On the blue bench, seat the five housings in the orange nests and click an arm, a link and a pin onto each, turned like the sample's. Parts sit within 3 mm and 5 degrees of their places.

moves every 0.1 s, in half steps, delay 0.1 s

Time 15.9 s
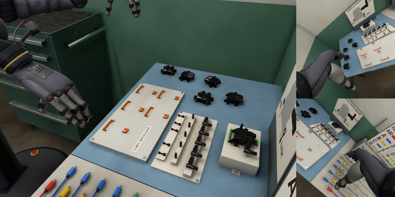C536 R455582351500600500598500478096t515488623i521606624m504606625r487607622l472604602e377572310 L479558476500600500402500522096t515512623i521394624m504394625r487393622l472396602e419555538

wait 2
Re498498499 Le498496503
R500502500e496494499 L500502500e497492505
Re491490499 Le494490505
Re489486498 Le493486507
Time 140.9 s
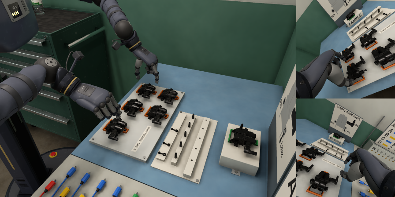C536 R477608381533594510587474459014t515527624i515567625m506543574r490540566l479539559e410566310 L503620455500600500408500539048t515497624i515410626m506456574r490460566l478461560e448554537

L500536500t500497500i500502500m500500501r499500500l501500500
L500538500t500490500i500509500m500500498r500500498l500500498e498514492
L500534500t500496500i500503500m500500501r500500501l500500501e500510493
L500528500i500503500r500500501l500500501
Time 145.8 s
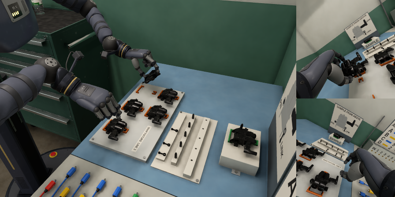C536 R477608381533594510587474459014t515527624i515567625m506543574r490540566l479539559e410567310 L507615456551581471424559527033t515487624i515422625m506455563r490457556l478458551e428568546

L499504497516504526500
L498506496519504530500
L497504493519504530500
L496504495519502530500
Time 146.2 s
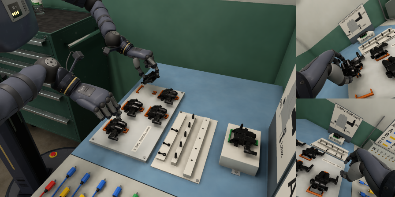C536 R477608381533594510587474459014t515527624i515567625m506543574r490540566l479539559e410566310 L506617456536591479416541535033t515487624i515422625m506455563r490457556l478458551e438558545

L496508495520502531500
L496512495520502531500
L495520494519502532500
L490530493516502530500
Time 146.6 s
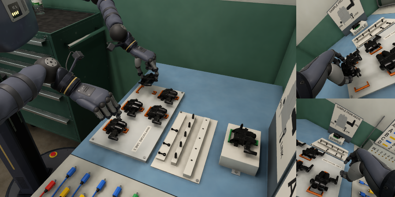C536 R477608381533594510587474459014t515527624i515567625m506543574r490540566l479539559e410566310 L505619455515599492410516540033t515487624i515422625m506455563r490457556l478458551e447550539

L492534494510500521500e526488472
L495534497
L497520501501500503500
L497508501
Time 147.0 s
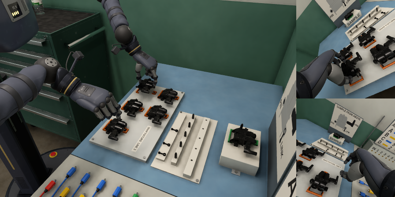C536 R477608381533594510587474459014t515527624i515567625m506543574r490540566l479539559e410566310 L503626454502600499409502541033t515487624i515422625m506455563r490457556l478458551e451549535

hold
L500500500
L500500500
L501508503498498499500
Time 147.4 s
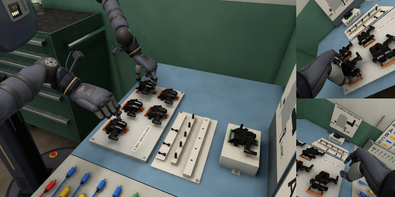C536 R477608381533594510587474459014t515527624i515567625m506543574r490540566l479539559e410566310 L503627454502600498409502541033t515487624i515422625m506455563r490457556l478458551e451549535

L499518504496498499500
L498520503496498499500
L500516500
L501512498
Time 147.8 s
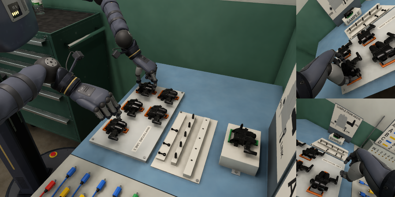C536 R477608381533594510587474459014t515527624i515567625m506543574r490540566l479539559e410566310 L503630455502600496408504540033t515487624i515422625m506455563r490457556l478458551e449552536

L501510498
L500508500
hold
hold
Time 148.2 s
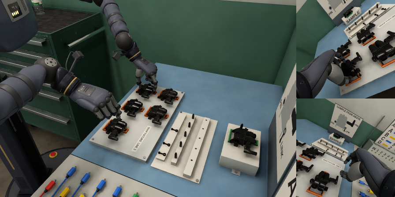C536 R477608381533594510587474459014t515527624i515567625m506543574r490540566l479539559e410566310 L503632455502600496409504540033t515487624i515421625m506455563r490457556l478458551e449553535

hold
L499500502t502488499i501511499
Lt500499500i500500501
L500498500t500502500i500499500
L500496500t500503500i500498500
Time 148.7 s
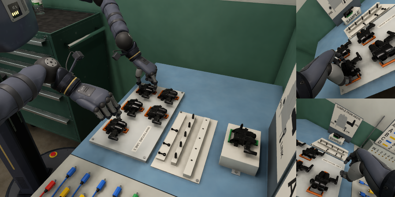C536 R477608381533594510587474459014t515527624i515567625m506543574r490540566l479539559e410566310 L503631455502600496409503540036t515489624i515419626m506455563r490457556l478458551e449553535

Lt500504500i500497499
Lt500506500i500494500m500501503r500501502l500501501
Lt500504500m500500506r501504504l501503503
Li500497500m500501507r500501505l500501504
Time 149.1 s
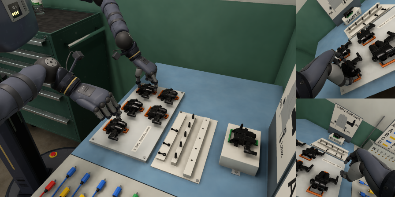C536 R477608381533594510587474459014t515527624i515567625m506543574r490540566l479539559e410566310 L503631455502600496409504540044t515494624i515413626m506456568r490459559l478460553e449553535

L500492500m500500506r500501503l501501503
L500460500m500500505r500499504l501501505
L501422503l501501504e508452517
L500396517m500500502r500499503l500500504e503430531
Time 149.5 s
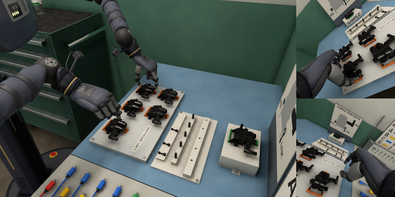C536 R477608381533594510587474459014t515527624i515567625m506543574r490540566l479539559e410566310 L503620455503600496409504540045t515494624i515413625m506456573r490459563l479461558e450548537

L504394541502500501500r500500502
L510428577
R501500506 L516468612502500501500r500501501
R506504533 L519492632503500502500r500501501
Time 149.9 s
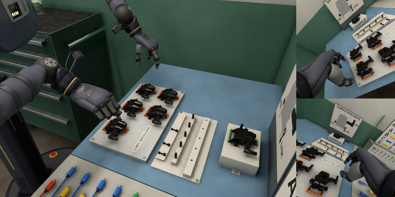C536 R477609381533594510587474458014t515527624i515567625m506543574r490540566l479539559e410567311 L505607474502600498408503540045t515494624i515413625m506456574r490459565l478461560e443536549

R512506564 L520498634e441468554
R520510588501500503500 L521502633503500502500e448466544
R522512602 L521502630
R522512609501500503500e556562606 L517500611502500501500
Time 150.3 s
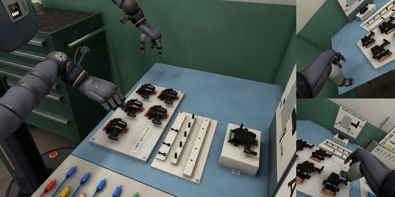C536 R480611398532594510588475458014t515527624i515567625m506543574r490540566l479539559e419581326 L509607499501600499408501540045t515494624i515413625m506456574r490460566l478461560e431530560

R522510609502500501500e552548608 L513498588
R522512609502500501500e545538608 L508500549
R521514608e540532609 L503500517
R523512608502502501500e537522610
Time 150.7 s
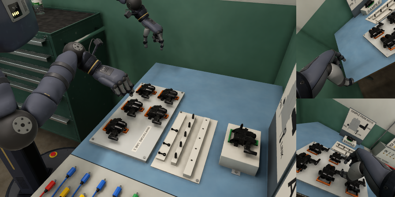C536 R486614425531595511588477458014t515527624i515567625m506543574r490540566l479539559e429590350 L511607511501600500408501540045t515494624i515413625m506456574r490460566l478461560e427528562

R522516607502502504500e531514608
R521524604e521508601
R518538594e511506590 L498500499
R513550567e500506560
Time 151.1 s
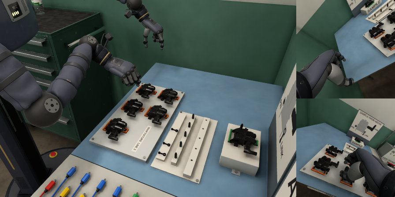C536 R490619444529595511588478457014t515527624i515567625m506543574r490540566l479539559e434592371 L511607511501600500408501540045t515494624i515413625m506456574r490460566l478461560e427528562

R506554533e491508530
R502536511
hold
hold
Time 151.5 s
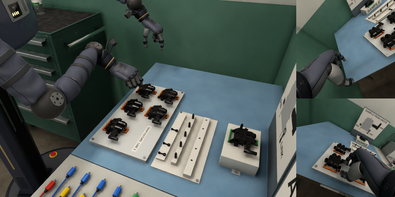C536 R491626449529595511588478457014t515527624i515567625m506543574r490540566l479539559e433593376 L511607510501600500408501540045t515494624i515413625m506456574r490460566l478461560e427528562

hold
R502510504
R503518509502498501500
R503520509
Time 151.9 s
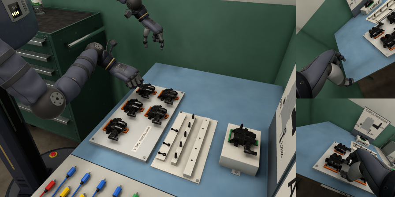C536 R491628450529595512588479458014t515527624i515567625m506543574r490540566l479539559e433593377 L511607511501600500408501540045t515494624i515413625m506456574r490460566l478461560e427528562

R503518507
R502514504
R502510501
R500506500
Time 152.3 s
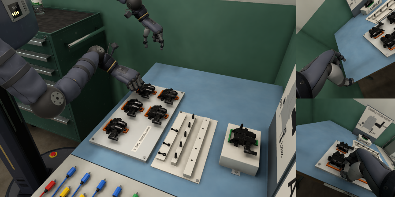C536 R491631451529595512588479458014t515527624i515567625m506543574r490540566l479539559e432594378 L511607511501600500408501540045t515494624i515413625m506456574r490460566l478461560e427528562

R498504499
hold
hold
Rt500504500i500498500
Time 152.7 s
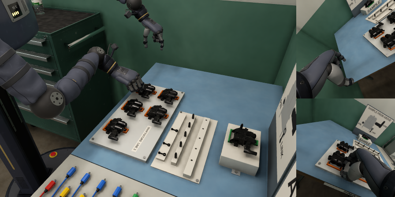C536 R491632451529595512588479458014t515527624i515567625m506543574r490540566l479539559e432594378 L511607511501600500408501540045t515494624i515413625m506456574r490460566l478461560e427528562

Ri500497500
Rt500504500
Rt500504500i500497500
Ri500497500
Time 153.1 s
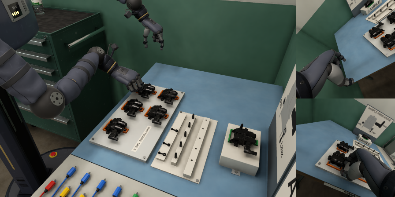C536 R491632451529595512588479458008t515531624i516565625m506543574r490540566l479539559e432594378 L511607511501600500408501540045t515494624i515413625m506456574r490460566l478461560e427528562

Ri500497500
Ri500499500
Rt500504499i500498499m500500498r500500498l500500498
Rm500500497r500500497
Rt500504499i500496499m500500497r500500497l500500497
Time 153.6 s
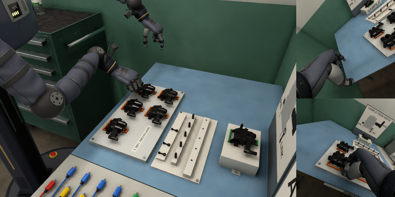C536 R491632451529595512588479458006t515533624i516564625m506543573r490540565l479539558e432594378 L511607511501600500408501540045t515494624i515413625m506456574r490460566l478461560e427528562

Rm500500497r500501498
Rm500500497r500501498l500501498
Rr500501498
hold
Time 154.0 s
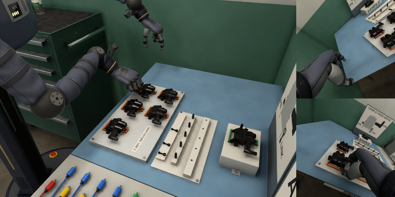C536 R491632451529595512588479458005t515533624i515563625m506543569r490541561l478540555e432594378 L511607511501600500408501540045t515494624i515413625m506456574r490460566l478461560e427528562

R500500500498500496500
R497500501497500493500
R497500501497502493500
R497500501497502493500
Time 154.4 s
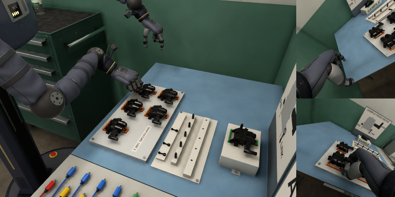C536 R491632451533594510587474457005t515533624i515563625m506543569r490541561l478541555e432594378 L511607511501600500408501540045t515494624i515413625m506456574r490460566l478461560e427528562

R497502501
hold
R500502500
hold
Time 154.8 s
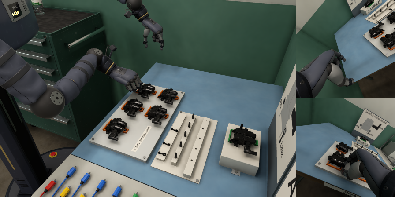C536 R491632451534593510586473458005t515533624i515563625m506543569r490541561l478541555e431594378 L511607511501600500408501540045t515494624i515413625m506456574r490460566l478461560e427528562

hold
R501502498503500509500
R504504498509500518500
R503510499508500517500
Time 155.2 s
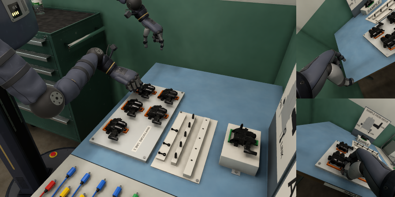C536 R491632451527595514588481457005t515533624i515563625m506543569r490541561l478541555e431594378 L511607511501600500408501540045t515494624i515413625m506456574r490460566l478461560e427528562

R501514498503500509500e505498496
R498520499501500506500
R498524499501500506500
R498526499502498508500
